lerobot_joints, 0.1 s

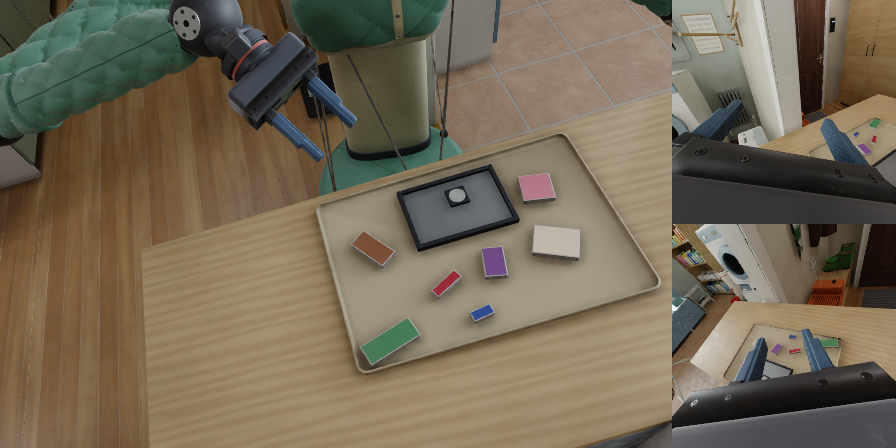R joints 78 54 -59 134 -115 59 48, 659 -75 326, 61 63 -48, 65 -74 -15, 49. L joints 3 50 39 140 -115 62 -8, 572 487 368, 97 -25 -7, -26 -90 -36, 110. Torso joints 602. Camera 1116 -11 831, -54 -11 -84, 6 98 -17
{"right_j1.pos": 78.2, "right_j2.pos": 53.8, "right_j3.pos": -58.7, "right_j4.pos": 134.2, "right_j5.pos": -114.8, "right_j6.pos": 59.2, "right_j7.pos": 47.7, "right_grip.pos": 44, "left_j1.pos": 2.6, "left_j2.pos": 50.1, "left_j3.pos": 39.3, "left_j4.pos": 140.2, "left_j5.pos": -115.3, "left_j6.pos": 62.0, "left_j7.pos": -7.7, "left_grip.pos": 100, "t1.pos": 601.5}

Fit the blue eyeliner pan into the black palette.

{"right_j1.pos": 78.6, "right_j2.pos": 49.3, "right_j3.pos": -62.6, "right_j4.pos": 132.1, "right_j5.pos": -118.8, "right_j6.pos": 64.0, "right_j7.pos": 51.0, "right_grip.pos": 44, "left_j1.pos": 2.7, "left_j2.pos": 50.3, "left_j3.pos": 39.2, "left_j4.pos": 140.2, "left_j5.pos": -115.2, "left_j6.pos": 62.0, "left_j7.pos": -7.7, "left_grip.pos": 100, "t1.pos": 600.4}
